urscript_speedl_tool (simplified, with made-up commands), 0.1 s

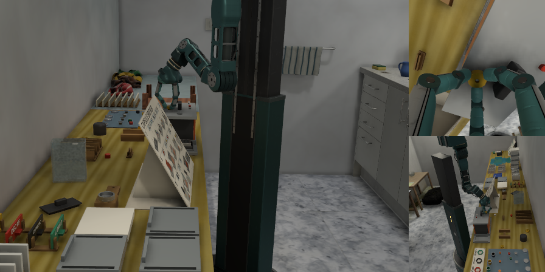R -127 441 2007, 0 100 0, 100 0 -1, 21, tips 0 -18 152, 17 10 152, -16 9 152. Base. Camera 620, 1 27 96, 100 -3 0

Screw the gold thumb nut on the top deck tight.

speedl(in_tool([0.000, 0.000, 0.000, 0.00, 0.00, 0.00]), a=5)
rq_move(224)
set_thumb([0.000, 0.000, 0.000])
set_index([0.000, 0.000, 0.000])
set_middle([0.000, 0.000, 0.000])
set_base([0.000, 0.000, 0.00])
